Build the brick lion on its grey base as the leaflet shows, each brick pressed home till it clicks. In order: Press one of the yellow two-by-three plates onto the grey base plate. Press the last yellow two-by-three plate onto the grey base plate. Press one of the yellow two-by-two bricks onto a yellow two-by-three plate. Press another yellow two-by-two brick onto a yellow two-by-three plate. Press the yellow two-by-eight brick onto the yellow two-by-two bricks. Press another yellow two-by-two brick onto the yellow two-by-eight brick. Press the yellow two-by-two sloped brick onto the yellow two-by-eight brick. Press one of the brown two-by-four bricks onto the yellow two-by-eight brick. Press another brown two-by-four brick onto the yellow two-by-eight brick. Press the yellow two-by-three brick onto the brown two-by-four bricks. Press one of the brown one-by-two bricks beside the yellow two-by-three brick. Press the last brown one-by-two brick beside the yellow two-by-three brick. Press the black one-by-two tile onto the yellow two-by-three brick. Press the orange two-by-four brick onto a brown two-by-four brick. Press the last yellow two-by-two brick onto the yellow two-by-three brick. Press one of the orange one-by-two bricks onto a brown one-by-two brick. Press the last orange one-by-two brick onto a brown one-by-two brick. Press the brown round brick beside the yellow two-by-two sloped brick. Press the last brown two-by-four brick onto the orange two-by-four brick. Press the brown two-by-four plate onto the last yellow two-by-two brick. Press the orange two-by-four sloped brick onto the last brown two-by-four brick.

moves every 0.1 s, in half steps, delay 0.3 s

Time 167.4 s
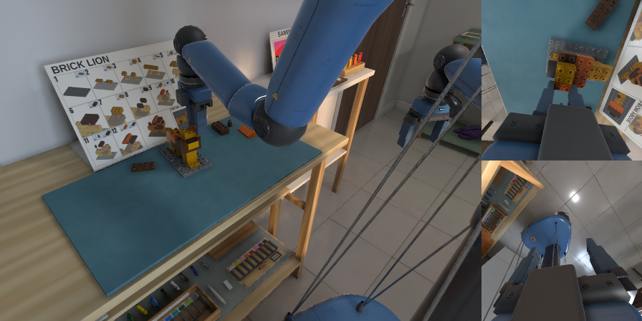C535 R628612435500600500598500521094e645560357 L473605437500600500440500580030e520562375

hold
hold
L499504498
L500500500499500498510
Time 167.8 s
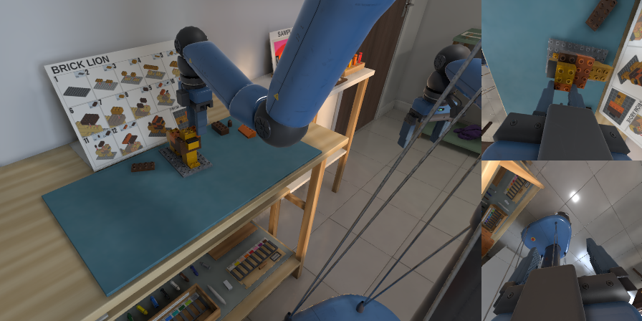C535 R629612435500600500598500521094e645560357 L473605437500600500441499580030e520562375

hold
hold
hold
L500496500
L500488500
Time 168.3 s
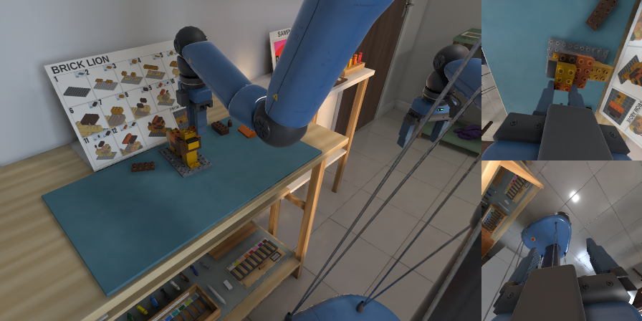C535 R628612435500600500598500521094e645560357 L473605437500600500441500580030e520562375

L500478500
L500474500
L504474501500502500500
L516478506500506500500
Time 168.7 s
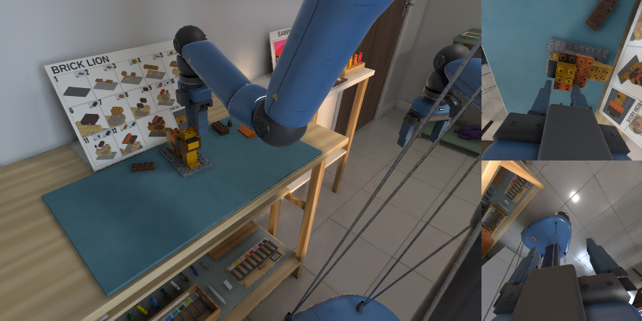C535 R628612435500600500598500521094e645560357 L473604437500600500440500580040e520562375

L530486512500512500505
L553496519500520500500
L573508525500528500500
L585516530500534500500
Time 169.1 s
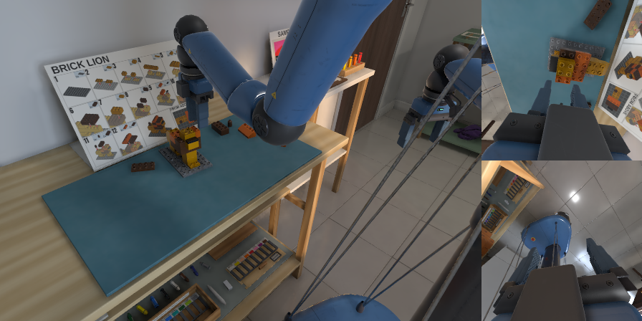C535 R628612435500600500598500521094e645560357 L474598438500600500442500582040e520562376

L588522534500536500500
L590528533500536500500
L590534533500536500500
L590536533500536500500
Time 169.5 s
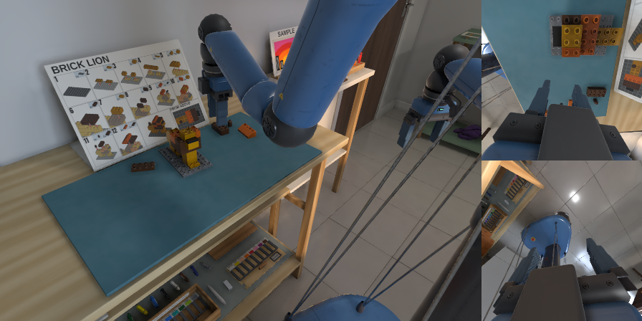C535 R628612435500600500598500521094e645560357 L489600444500600500460500592045e525563376

L590538533499536498500
L590538533501536498500
L588538534502536499500
L581536530502532499500
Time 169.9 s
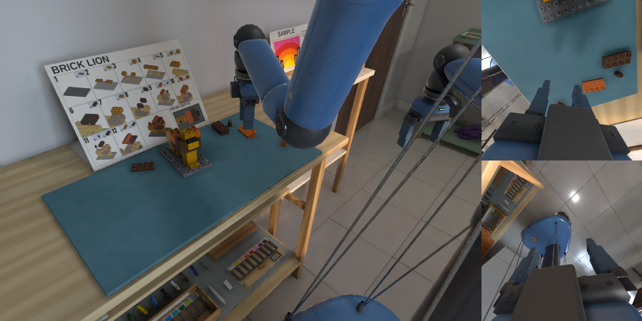C535 R628612435500600500598500521094e645560357 L509607451499600500487500599045e531564376

L569532524499526498500
L546526516499518498500
L528522511502512499500
L514514506502506499500
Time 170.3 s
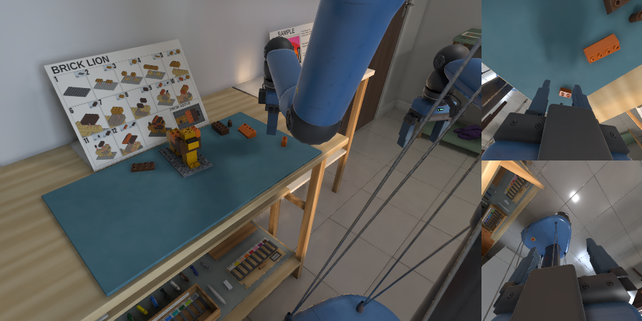C535 R628612435500600500598500521094e645560357 L529615458499600500514500599045e536563379

L504508501
hold
hold
hold
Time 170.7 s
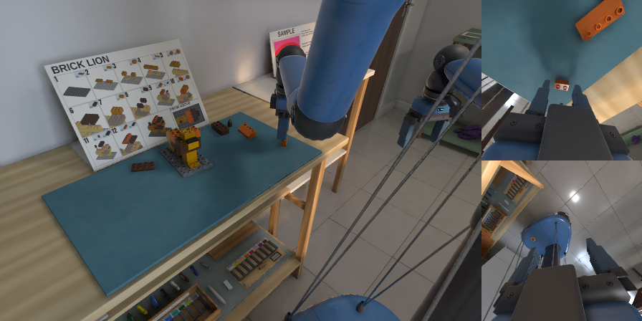C535 R628612435500600500598500521094e645560357 L536621461500600500524500597045e538562381

L500506500
L501514502
L501522502
L501526502
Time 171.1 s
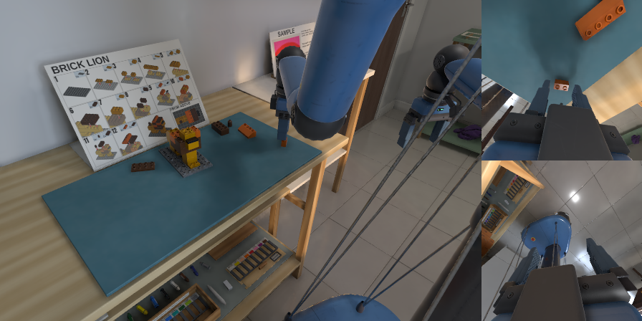C535 R628612435500600500598500521094e645560357 L536621461500600500524500597045e538562381

L500520500
L500512500
hold
hold
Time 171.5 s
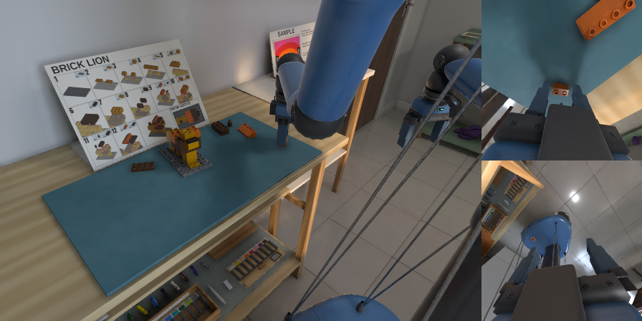C535 R628612435500600500598500521094e645560357 L536626462500600500524500597045e538562382

L500500500500500500460
L500500500500500500460
L500498500500500500460
L500498500500500500464
hold
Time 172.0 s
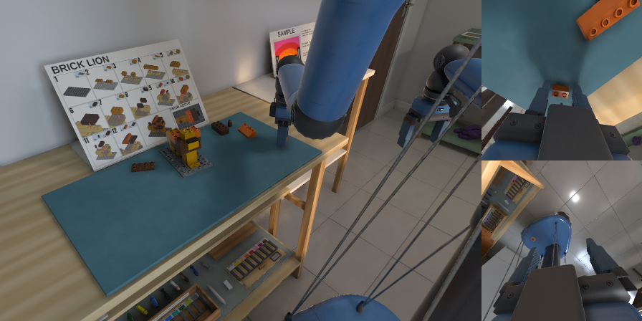C535 R628612435500600500598500521094e645560357 L536627461500600500524500597045e538562382

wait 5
R500496500 L500496500
R500484500e500486500 L500486500e500486500
R500474500e500472500 L499476498e500474500
R500478500e500474500 L499476498e500474500
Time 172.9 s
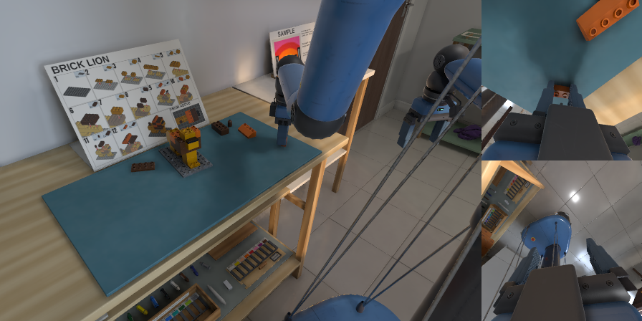C535 R628612435500600500598500521094e645560357 L536627462500600500524500597030e538562382

R499490498e500488500 Le500488500
L500498500
R500500500
hold
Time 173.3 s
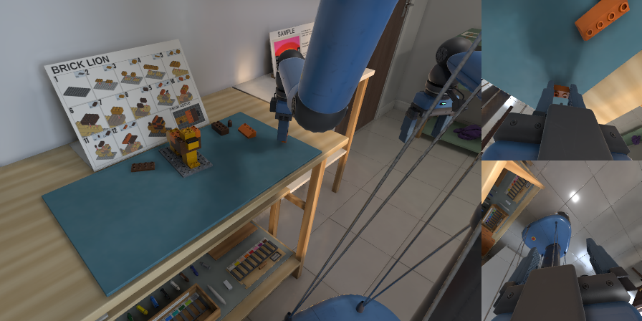C535 R628607435500600500598500521094e645556358 L536623461500600500524500597030e538558382

hold
L495490497500498500500
L488480493500496500500
L469474486500490500500
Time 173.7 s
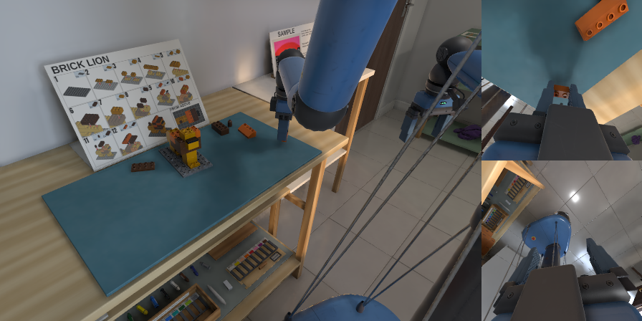C535 R628607435500600500598500521094e645555357 L536623461500600500524500597030e538558382

L446468478500482500500
L427462468500476500500
L415460461500472500500
L408456461498470501500
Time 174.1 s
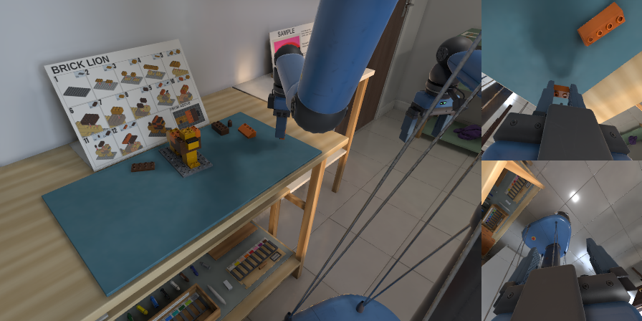C535 R628607435500600500598500521094e645555357 L533619460500600500520500598030e537558380

L408456459498470501500
L408456461498470501500
L408458461499470502500
L408460461501470502500
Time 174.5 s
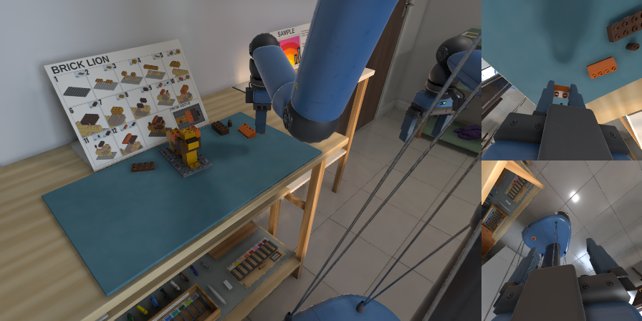C535 R628607435500600500598500521094e645555357 L515610452501600500500500600030e533560374

L408464461500470500500
L408472461498470501500
L408478461498470501500
L408486461499470502500
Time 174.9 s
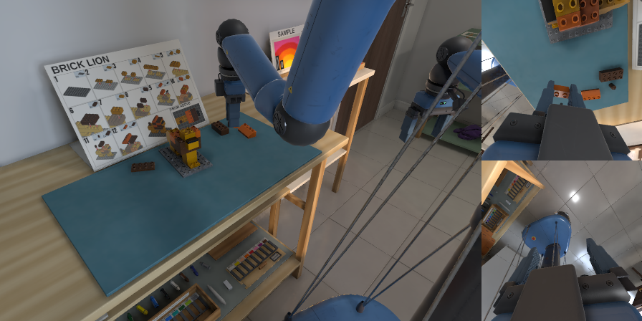C535 R628607435500600500598500521094e645555357 L494601443500600501476499597030e528560372

L413494462501472502500
L424504467500476500500
L441508475498480501500
L460510484499488502500
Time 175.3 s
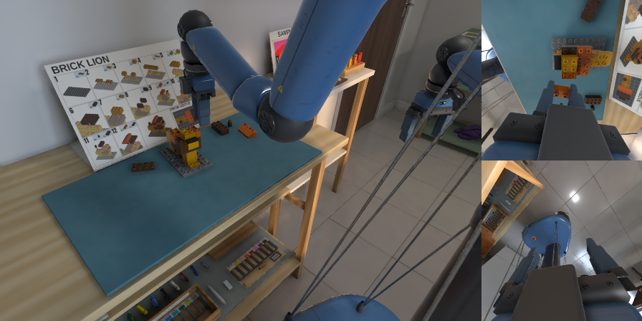C535 R628607435500600500598500521094e645555357 L476596435501600500457500590030e521559373

L479510491501494502500
L493508496
hold
L500502500
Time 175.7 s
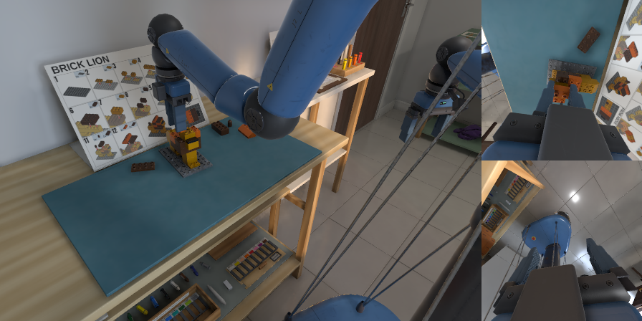C535 R628607435500600500598500521094e645555357 L461597428500600500442501582030e515557373

hold
hold
hold
hold
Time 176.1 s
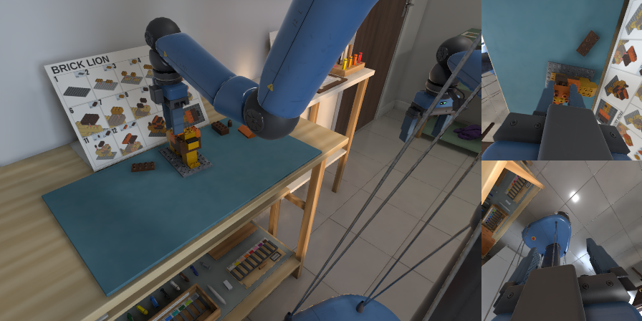C535 R628607435500600500598500521094e645555357 L459599428500600500441500581030e515557373

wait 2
L502504499
L502508499
L502514499
L500516500
L502514501
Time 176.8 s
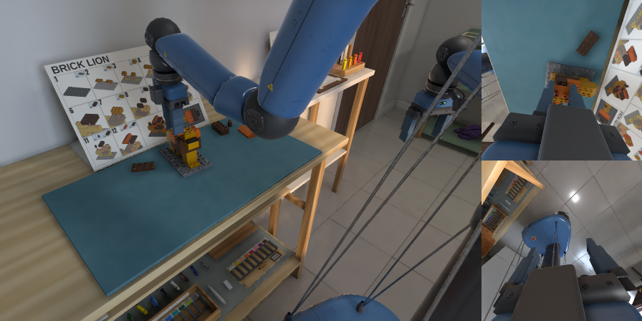C535 R628607435500600500598500521094e645555357 L459599428500600500441500581030e515557373

L502512501
L502508501
L502504499
L500506500
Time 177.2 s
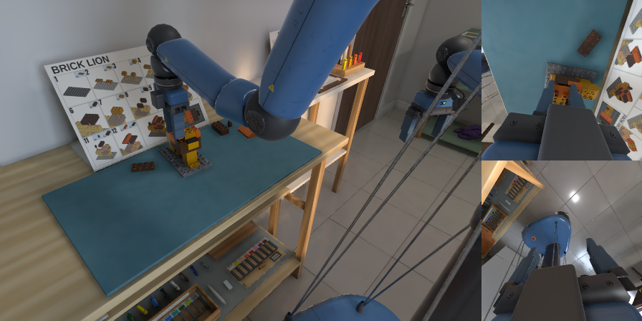C535 R628607435500600500598500521094e645555357 L460602428500600500441500581030e516558372

L500508500
L500510500
L502514499
L502514499499500498500
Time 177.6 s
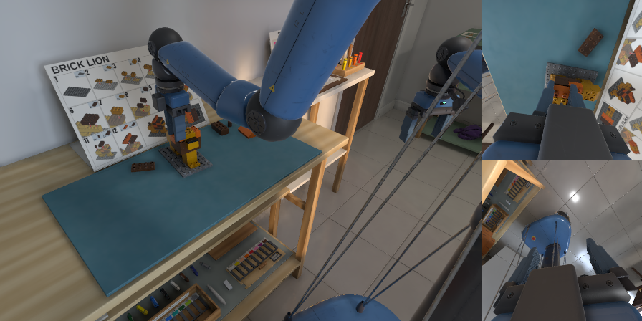C535 R628607435500600500598500521094e645555357 L460604428500600500441500581030e516558372

hold
hold
hold
L502506499
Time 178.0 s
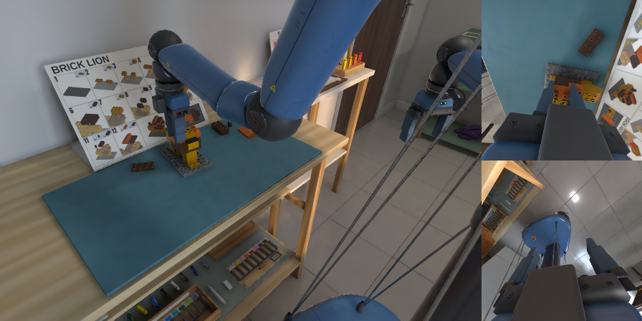C535 R628607435500600500598500521094e645555357 L460605428500600500441500581030e516558372

L500500500500500500510
hold
hold
hold
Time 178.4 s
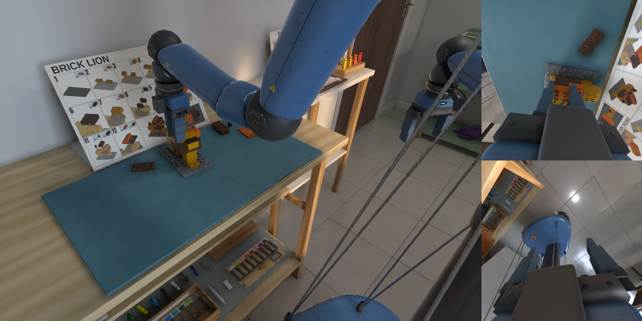C535 R628607435500600500598500521094e645555357 L460605428500600500441500581030e516558372

L500494500
L500480500
L501466504
L508460514
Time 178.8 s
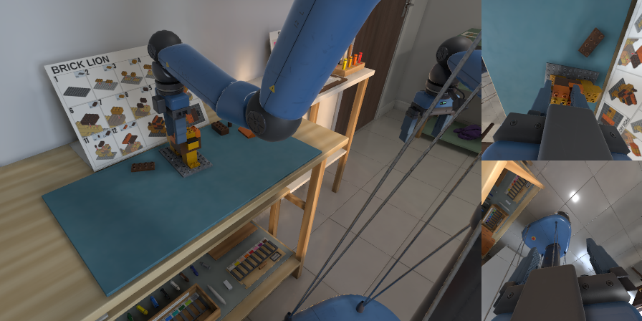C535 R628607435500600500598500521094e645556357 L460605428500600500441500581040e516558372

L516464529500498500473
L528474550
L540484570
L548496582500498500500
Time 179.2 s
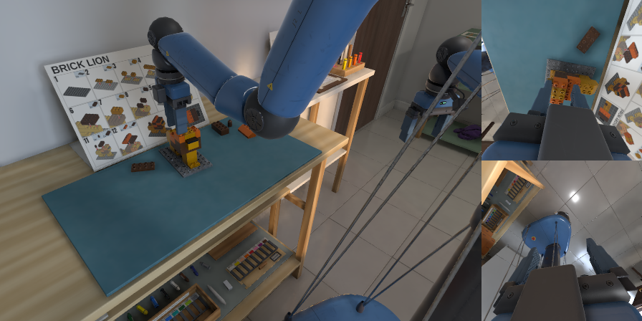C535 R628607435500600500598500521094e645555357 L461598430500600500441500580040e515557374

L549504586500498500500
L549510588500498500500
L549516586
L549520586502498499500
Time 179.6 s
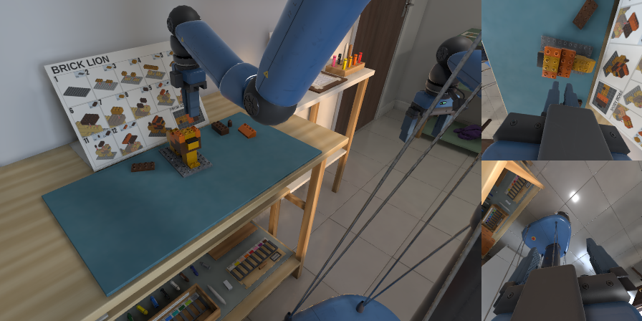C535 R628607435500600500598500521094e645555357 L470595446500600500439500580013e515555381

L549524586
L549524586502498499500
L546524585
L542524578
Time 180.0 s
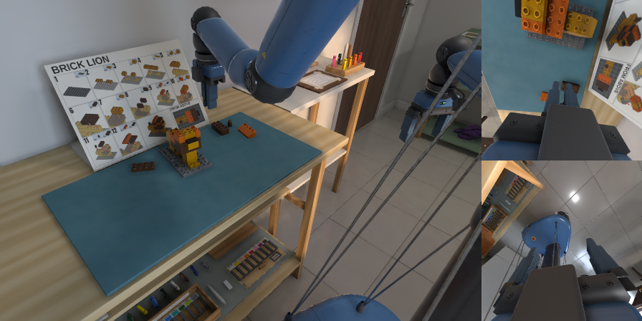C535 R628607435500600500598500521094e645555357 L481599466500600500438500579013e516550393

L537524567500498500500
L525520547
L516516529
L506512513
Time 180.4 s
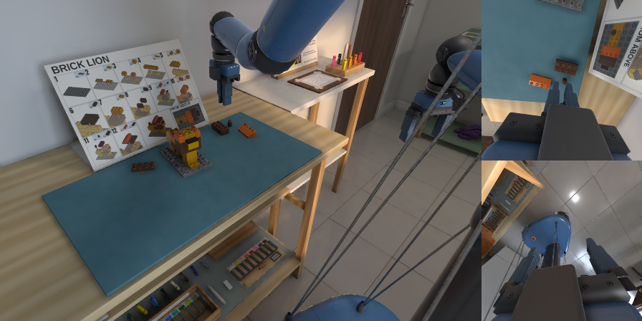C535 R628607435500600500598500521094e645555357 L490604482500600500438500578013e517540407

L501506504
hold
hold
hold
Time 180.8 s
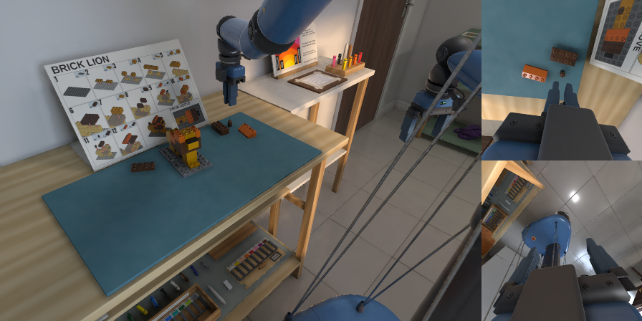C535 R628607435500600500598500521094e645555357 L494608489500600499437501578013e518533415

R500504500 L500504500
R500518500e500518500 L500518500e501520498
R500534500e500536500 L499534498e501540496
R500542500e500544500 L499544498500500500500e499546498
R500542500e500542500 L499542502e500540500
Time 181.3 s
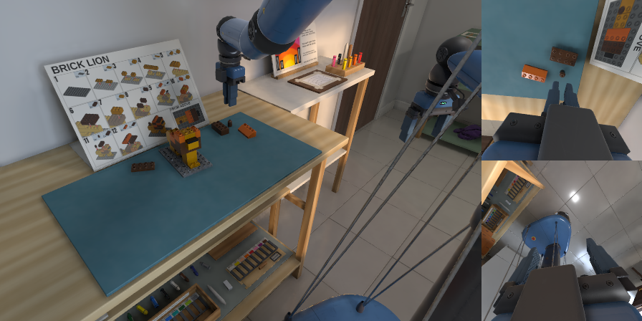C535 R628608435500600500598500521094e645555357 L494609489500600500437500578013e518533415

R500538500e500542500 L500538500e500542500
R500524500e500530500 L500524500e501532498
hold
L500498500
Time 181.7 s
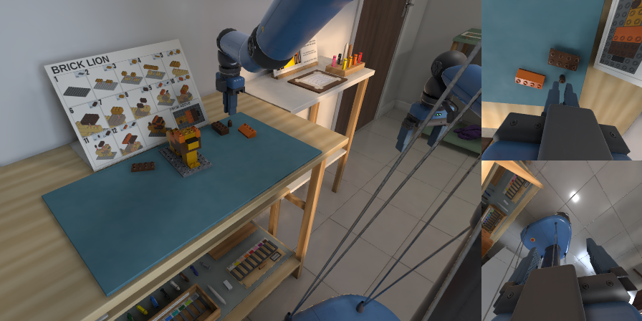C535 R628617435500600500598500521094e645564357 L494618489500600500437500578013e518541415

hold
hold
hold
hold
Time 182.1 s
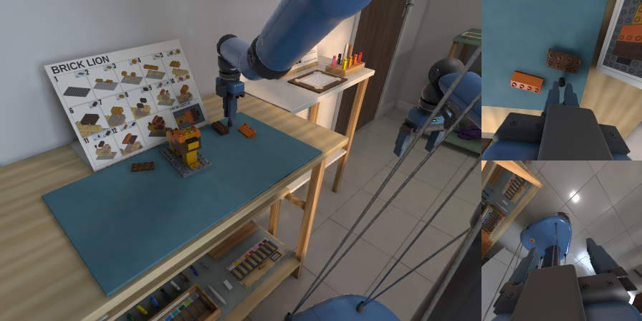C535 R628619435500600500598500521094e645568358 L494621489500600500437500578013e518545415

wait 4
L500504500
L499508502
L499512502
L500514500
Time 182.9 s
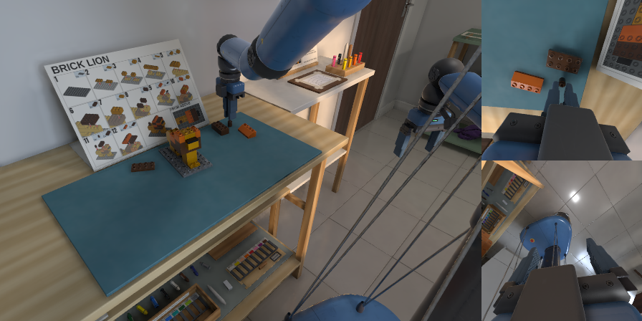C535 R628620435500600500598500521094e645568358 L494621489500600500437500578013e518545415

L499512498
L500506500
hold
hold
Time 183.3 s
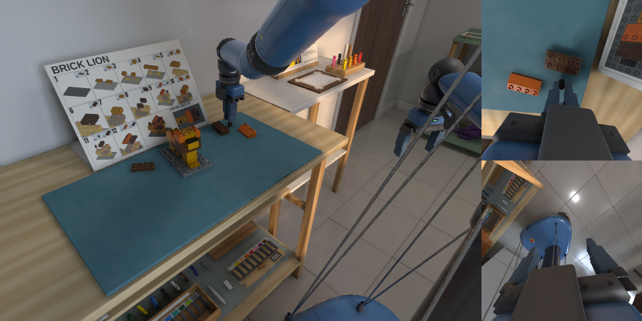C535 R628620435500600500598500521094e645568358 L494624489500600500437500578013e517544416

L500500500500500500487
hold
hold
hold
hold
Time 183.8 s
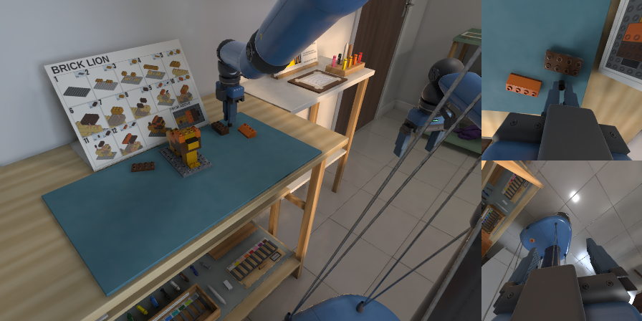C535 R628620435500600500598500521094e645568358 L494625490500600500437500578013e517543417

hold
L500496500
L499480498
L497460497
L488450487
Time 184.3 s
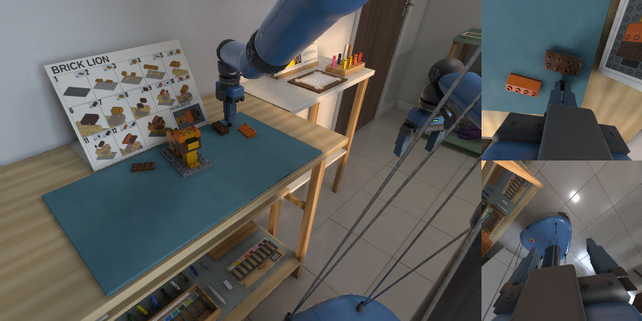C535 R628620435500600500598500521094e645568358 L494624490500600500437500578008e517543417

L477448475
L457454456500502500500
L438460442
L427466433
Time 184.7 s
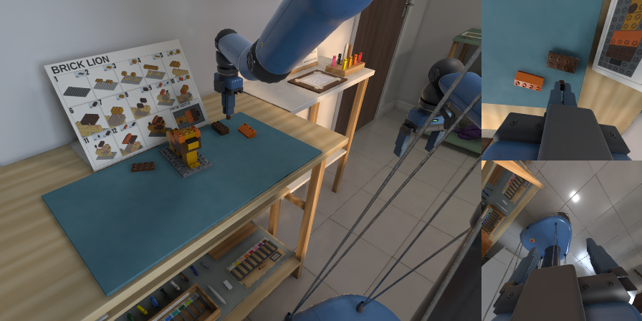C535 R628620435500600500598500521094e645568358 L492616488500600500437500578008e518547413

L425472430498502501500
L424478428498504501500
L424482428
L426486429500502500500
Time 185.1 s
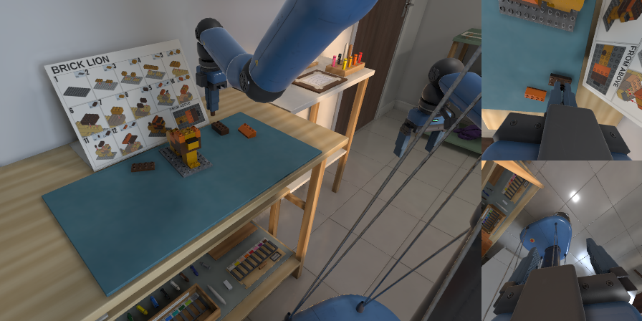C535 R628620435500600500598500521094e645568358 L478607475500600501438499578008e514554404

L429492432500502500500
L438498442498502501500
L450500454
L469502469
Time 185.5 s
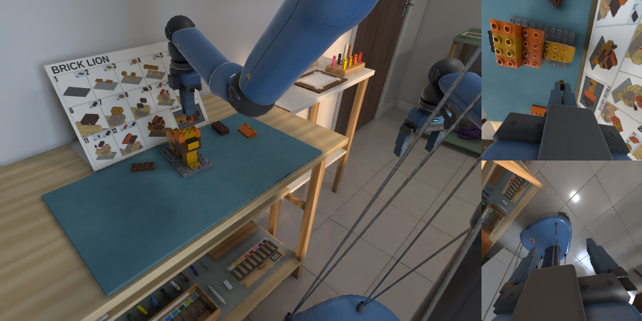C535 R628620435500600500598500521094e645568358 L461603459500600501440499580008e508558395

L483504484
L494504493
L498502499
L500502500
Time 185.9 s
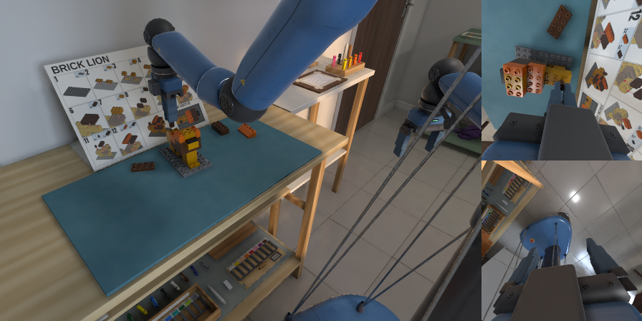C535 R628620435500600500598500521094e645568358 L452604450500600500440500580008e504559390

hold
hold
hold
hold
